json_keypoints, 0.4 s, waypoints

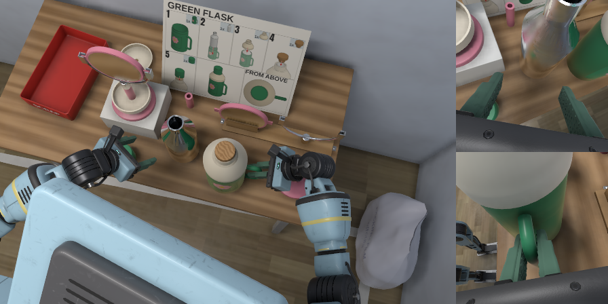R 515 -116 853, -6 72 -69, 100 8 -1, 14. L 472 185 934, 54 -33 -77, -53 -84 -1, 72. Base. Camera 205 -124 2024, 28 7 -96, 25 -97 0
{"right": {"points": [522.0, -202.7, 935.2, 498.1, -117.1, 852.8, 531.7, -114.5, 852.6]}, "left": {"points": [406.7, 225.1, 1026.3, 447.4, 146.2, 933.3, 496.8, 224.1, 934.5]}, "base": [0.0, 0.0, 0.000]}

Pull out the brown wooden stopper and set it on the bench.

{"right": {"points": [521.9, -202.7, 935.4, 504.5, -116.6, 853.0, 525.0, -115.1, 852.9]}, "left": {"points": [412.6, 108.6, 1106.5, 444.9, 25.3, 1014.1, 501.9, 97.7, 1014.7]}, "base": [0.0, 0.1, 0.000]}
